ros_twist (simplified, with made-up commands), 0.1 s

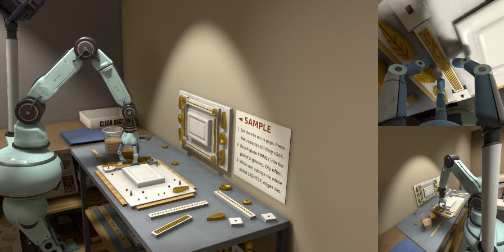R 416 -137 50, 0 -1 -100, -85 -52 0, 51, tips 0 -33 147, 29 17 147, -29 16 147. Base. Camera -236 -1882 755, 47 84 -27, 87 -49 1

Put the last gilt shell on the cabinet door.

twist: {linear: {x: 0.092, y: 0.046, z: 0.043}, angular: {x: 0.00, y: -0.01, z: 0.80}}
gripper: {position: 0.060}
thumb: {thumb_x: 0.000, thumb_y: 0.000, thumb_z: 0.000}
index: {index_x: 0.000, index_y: 0.000, index_z: 0.000}
middle: {middle_x: 0.000, middle_y: 0.000, middle_z: 0.000}
cmd_vel: {linear: {x: 0.000, y: 0.000}, angular: {z: 0.00}}
